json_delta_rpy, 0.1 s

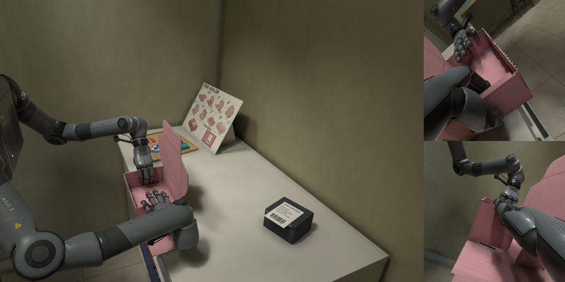R 488 -161 5, -22 55 -81, 11 84 54, 28, tips 59 103 73, 33 143 97, 6 152 101, -22 144 97. L 502 83 31, 0 0 -100, -1 100 0, 8, tips 17 -36 124, 25 -60 125, 6 -61 125, -14 -61 121. Base. Camera 327 -946 681, 39 82 -42, 91 -41 3

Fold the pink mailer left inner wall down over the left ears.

{"left": {"grip": 0.00, "thumb": {"thumb_x": 0.4, "thumb_y": -1.5, "thumb_z": -0.5}, "middle": {"middle_x": 0.0, "middle_y": 2.1, "middle_z": -0.4}, "ring": {"ring_x": 0.6, "ring_y": 2.6, "ring_z": 0.1}}}
